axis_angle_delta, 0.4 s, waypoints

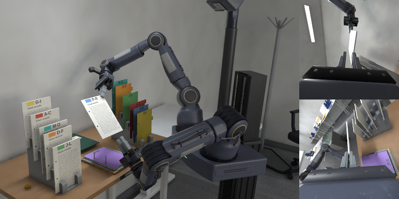R 508 -272 352, 26 81 -53, 47 -59 -66, 3. L 448 -90 180, 44 -56 71, 44 -55 -71, 18. Base. Camera 718 1175 746, -29 -92 -27, -95 29 4

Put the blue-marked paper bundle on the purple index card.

right position: -0.8 0.4 -0.1; rotation: 0.82 0.57 -0.05 3.4; gripper: 0.0
left position: 0.0 0.0 -0.1; rotation: 0.74 0.60 0.31 0.1
base: 0.0 0.0 0.0
